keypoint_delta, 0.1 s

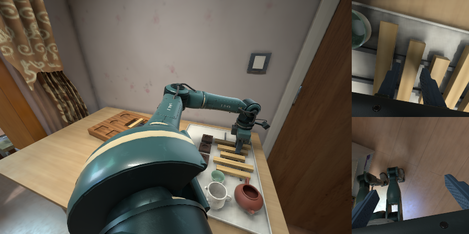R 387 154 -341, 0 100 0, 26 0 -96, 110. L 292 429 480, 0 100 0, -33 0 -94, 34. Base. Head 75 29. Camera 1269, 0 48 88, 100 0 0

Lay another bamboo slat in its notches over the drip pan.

R500500500 L500507500500500500500500500 E499500
